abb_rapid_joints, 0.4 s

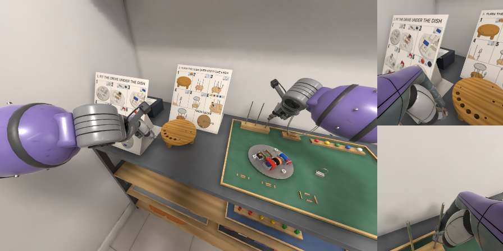R joints 109 58 -80 89 44 -75 110, 653 -377 96, 38 19 -90, 41 -91 -1, 0, tips 15 41 124, 16 55 125, 6 43 67, -10 41 58. L joints 109 56 -82 133 40 -83 121, 512 129 118, 27 -42 -87, -84 -55 0, 0, tips 15 -38 124, 16 -55 125, 6 -43 74, -10 -40 66. Torso joints 385. Base. Head 0 39. Camera 186 0 425, 78 0 -63, 0 -100 0
T_ROB_R: MoveAbsJ [108.7,58.5,-79.7,89.3,43.8,-74.7,110.3], vmax, fine, tool0;
T_ROB_R: g_MoveTo 0.0;
T_ROB_R: Set_thumb [14.9,40.6,124.4];
T_ROB_R: Set_index [16.2,54.8,125.4];
T_ROB_R: Set_middle [6.4,43.5,66.7];
T_ROB_R: Set_ring [-9.7,40.6,58.3];
T_ROB_L: MoveAbsJ [108.9,56.3,-81.7,133.3,40.2,-82.6,121.5], vmax, fine, tool0;
T_ROB_L: g_MoveTo 0.0;
T_ROB_L: Set_thumb [15.0,-38.2,124.1];
T_ROB_L: Set_index [16.2,-55.4,125.1];
T_ROB_L: Set_middle [6.0,-43.4,74.2];
T_ROB_L: Set_ring [-9.9,-39.8,66.1];
Set_torso [385.2];
Set_base [0.0,0.0,0.0];
Set_head [0.0,39.0];

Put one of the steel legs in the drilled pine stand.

T_ROB_R: MoveAbsJ [113.4,62.8,-79.8,99.7,46.0,-81.8,112.4], vmax, fine, tool0;
T_ROB_R: Set_thumb [16.0,48.4,122.0];
T_ROB_R: Set_index [17.1,47.0,122.6];
T_ROB_R: Set_middle [6.5,44.5,65.1];
T_ROB_R: Set_ring [-9.7,41.7,57.7];
T_ROB_L: MoveAbsJ [108.9,56.3,-81.8,133.3,40.1,-82.7,121.5], vmax, fine, tool0;
T_ROB_L: g_MoveTo 0.2;
T_ROB_L: Set_thumb [14.9,-38.0,124.2];
T_ROB_L: Set_index [15.9,-55.5,125.1];
T_ROB_L: Set_middle [5.9,-43.7,74.0];
T_ROB_L: Set_ring [-9.9,-39.8,66.2];
